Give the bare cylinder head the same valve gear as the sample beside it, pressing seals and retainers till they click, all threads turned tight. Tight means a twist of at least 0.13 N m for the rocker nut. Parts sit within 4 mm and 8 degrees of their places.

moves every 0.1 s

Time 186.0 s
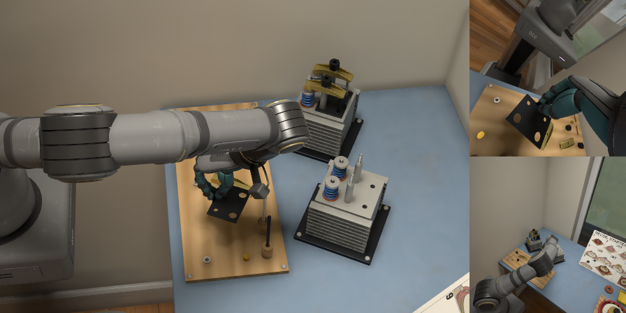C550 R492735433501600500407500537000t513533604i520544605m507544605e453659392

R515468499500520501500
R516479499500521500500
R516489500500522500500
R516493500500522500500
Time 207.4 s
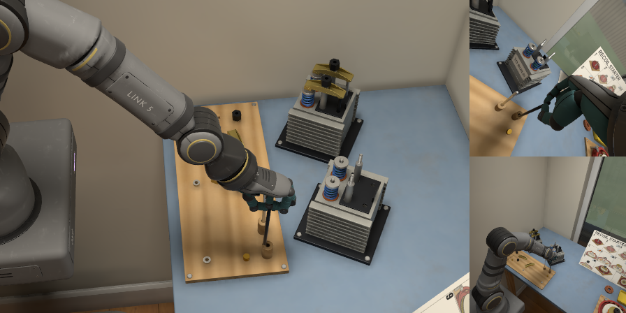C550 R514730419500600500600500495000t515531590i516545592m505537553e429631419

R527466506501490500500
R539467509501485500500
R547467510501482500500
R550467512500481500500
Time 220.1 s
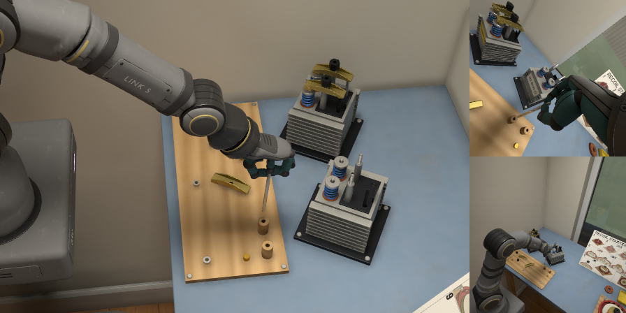C550 R515724432500600500599500514000t515530590i516545592m506537553e427630417

R539462506500491500500
R543461507500490500500
R545460507500490500500
R546463508500490500500
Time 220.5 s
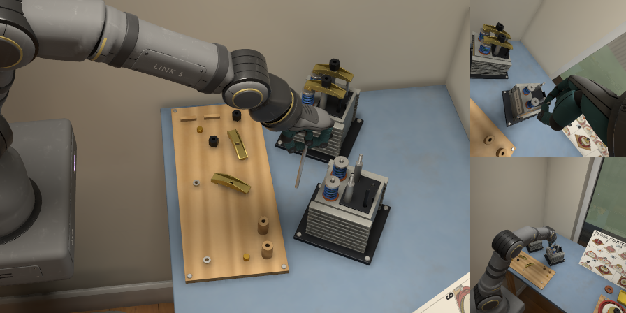C550 R527712434500600500597500524000t515530590i516545592m506537553e433633414

R548468508500490499500
R547476508501490499500
R545481506501490499500
R539487506500491499500
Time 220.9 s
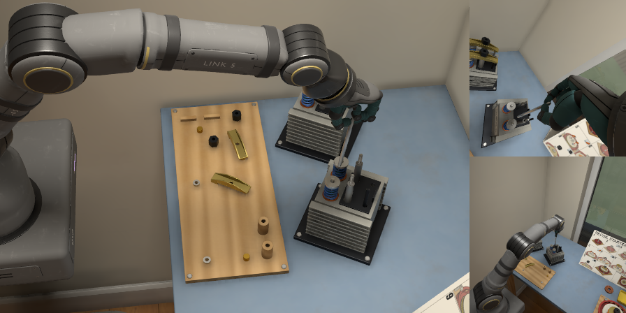C550 R546701437499600500593500537000t515530590i516545592m506537553e446642412

R534493505500493499500
R527498504500494499500
R521501502
R513501501500497499500
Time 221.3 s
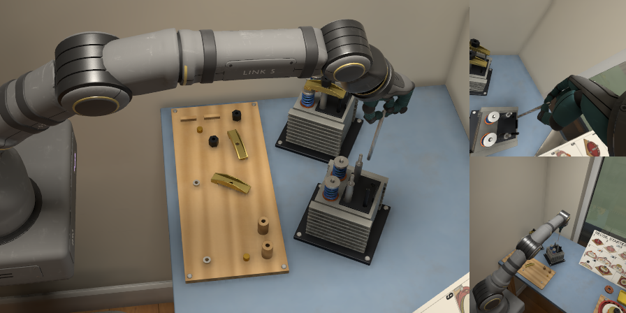C550 R556699438499600500590501544000t515530590i516545592m506537553e457653413

R507501501
R503500500
hold
hold
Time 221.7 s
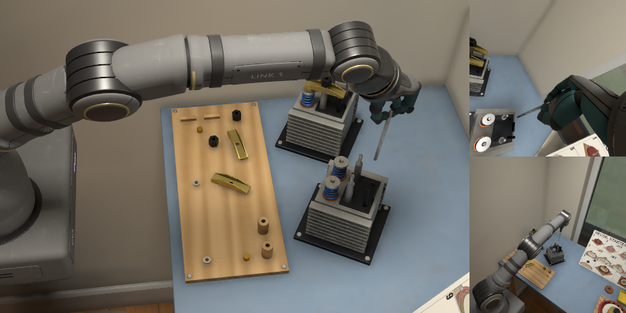C550 R558700439500600500589500546000t515530590i516545592m506537553e459656414

hold
R500499500
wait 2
R501506500
R502512500
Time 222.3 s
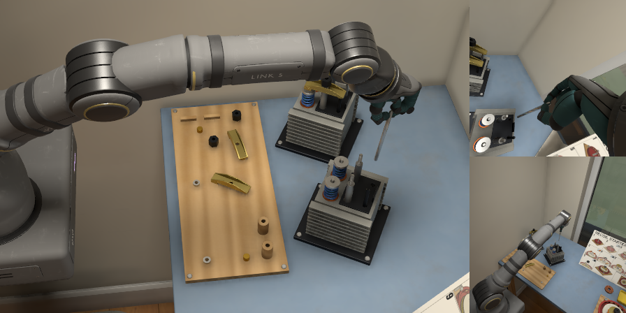C550 R559701439500600500589500546000t515530590i516545592m506537553e459656414

R503521500
R504525501
R504528501
R503527501
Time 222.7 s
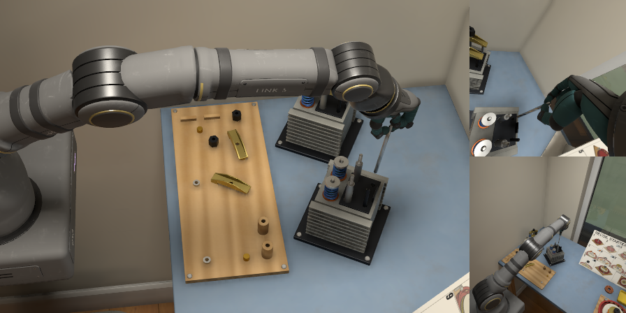C550 R560710439500600500589500546000t515530590i516545592m506537553e460658414

R502522500
R500518499
R500512499
R500508500
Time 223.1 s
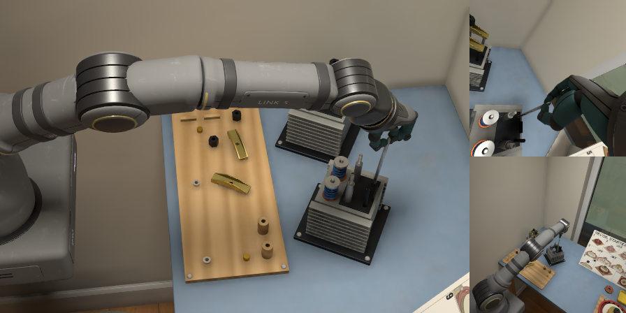C550 R560716439500600500589500546000t515530590i516545592m506537553e461660413

R500505500
R500504500
R500503500
R500502500
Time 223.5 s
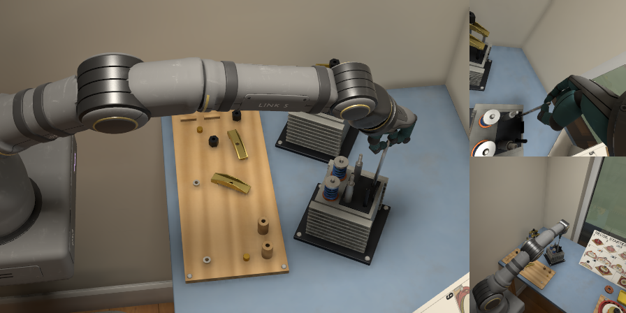C550 R560717439500600500589500546000t515530590i516545592m506537553e461660413

hold
hold
R500500499
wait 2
R499505500
R498510500
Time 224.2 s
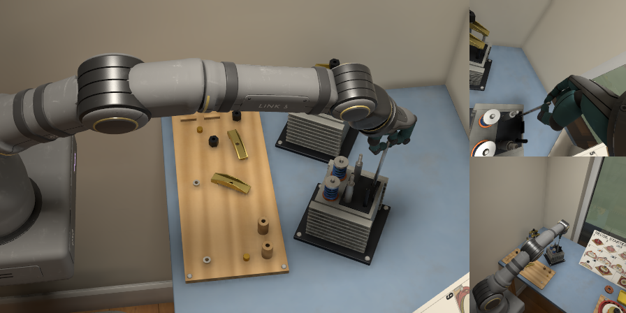C550 R560718439500600500589500546000t515530590i516545592m506537553e461660413

R497518499
R497522499
R497525499
R498525499
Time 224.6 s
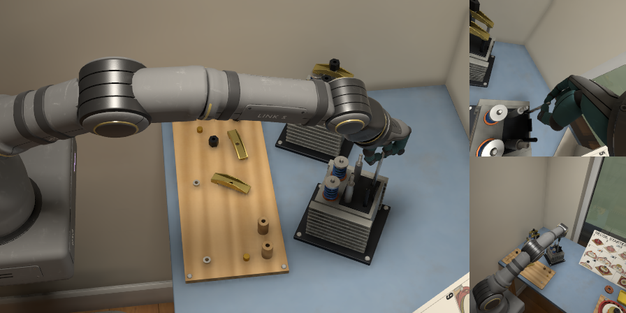C550 R559726439500600500589500546000t515530590i516545592m506537553e462661412

R498522499
R498519499
R498515499
R498511499
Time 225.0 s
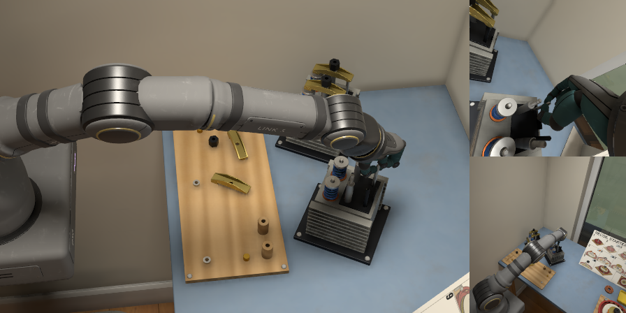C550 R559733439500600500589500546000t515530590i516545592m506537553e463663411

hold
hold
R500500500
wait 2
Rt500502499i501497498
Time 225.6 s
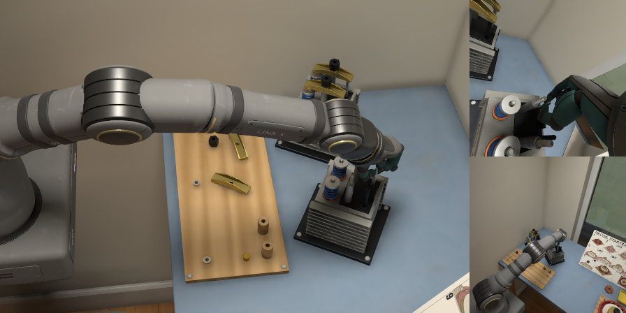C550 R558735439500600500589500546000t515530590i516545592m506537553e463664411

Rt500499500i500499500
Ri500501500
Rt500498500i499502500
Rt500498500i499503500
Rt500497500i499503500
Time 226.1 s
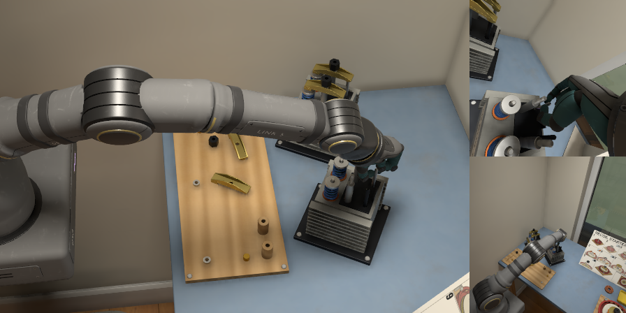C550 R558735439500600500589500546001t515528590i515546592m506537553e463664411

Rt500496500i499507500m500499503
Rt500498500m500500505
Rm500500505
Rt500501500m500500505
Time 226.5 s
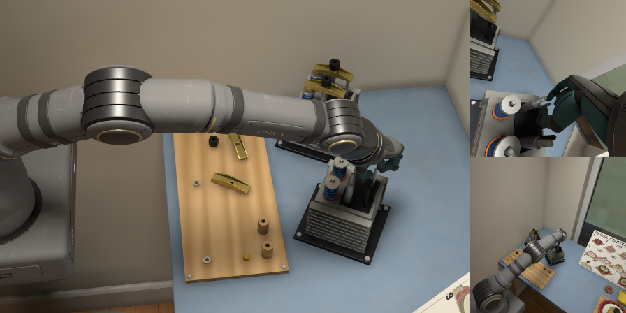C550 R558735439500600500589500546007t515525590i515553592m506537557e463664411

Rm500500505
hold
hold
R500493499t500496500i500503499
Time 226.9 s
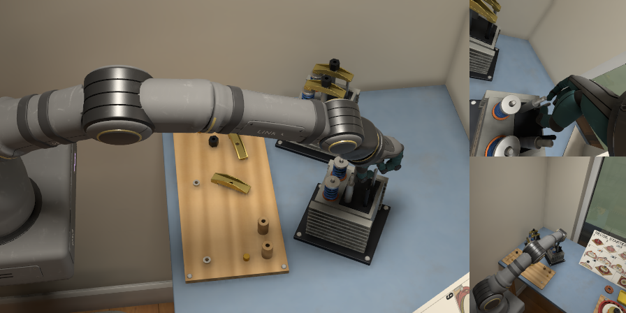C550 R558735439500600500589500546007t515526590i515553592m506537562e463664411

R500485499
R500475500
R498469501i500501500
R491465506500499500500e490482498
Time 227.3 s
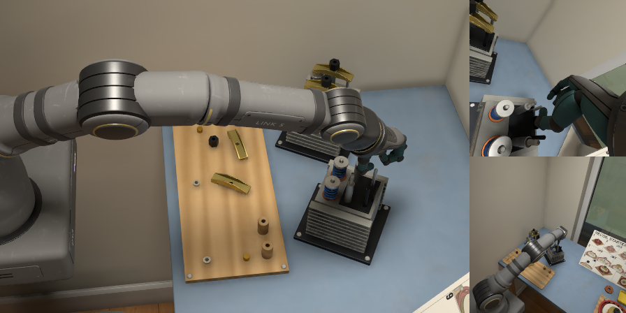C550 R558727439501600500589500546012t515522590i515556591m506537562e461661412

R482467512e484475498
R469482520500498500500e479469499
R459501527500497501500
R453517531500497501500
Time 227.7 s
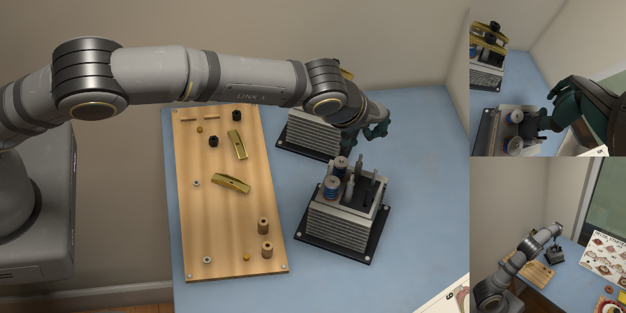C550 R549720445501600500588499548012t515522590i515556591m506537562e455650411

R452523532500497501500
R452525531500497500500
R452526531500497500500
R453526531500497501500
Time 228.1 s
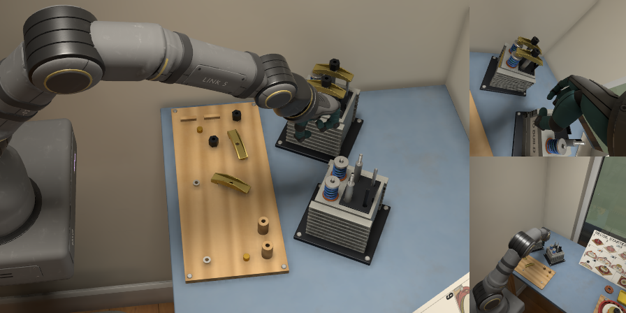C550 R532729457501600500586499551012t515522590i515556591m506537562e448643415

R453526532500497501500
R453525531501497501500
R453525531501497500500
R453525531500497500500
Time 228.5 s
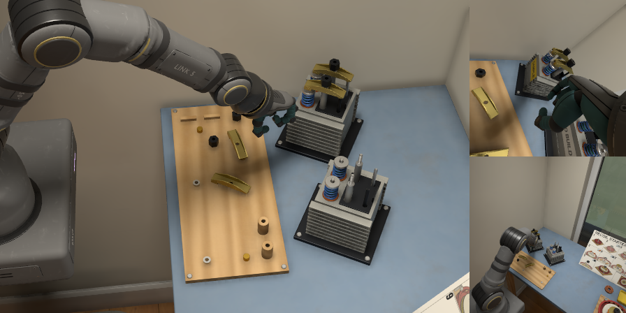C550 R515738469500600500584499554012t515522590i515556591m506537562e444639423

R453526531500497500500
R454525531500497501500
R456524529500497501500
R460522527
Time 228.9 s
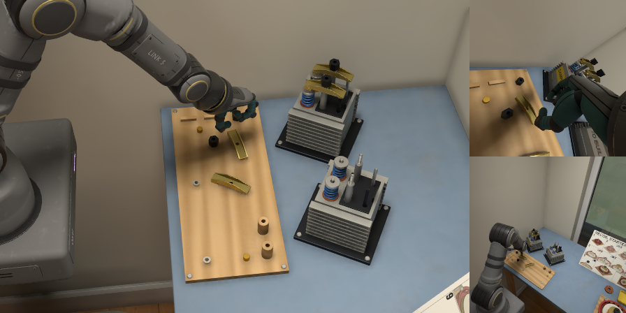C550 R498747480500600500582500557012t515522590i515556591m506537562e440638435

R464520523500498500500
R470516520500498500500
R475514516
R482511512
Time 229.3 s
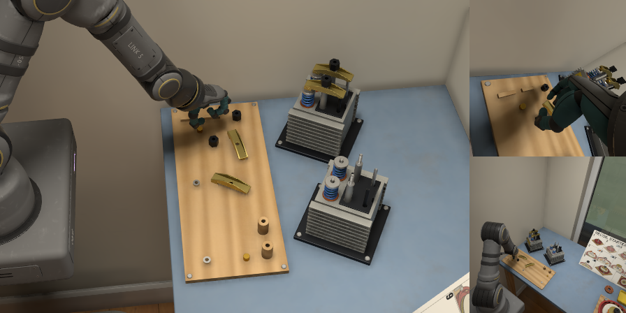C550 R487754488500600500581500559012t515522590i515556591m506537562e436640445

R488509508500499500500
R494505504
R496503501
hold
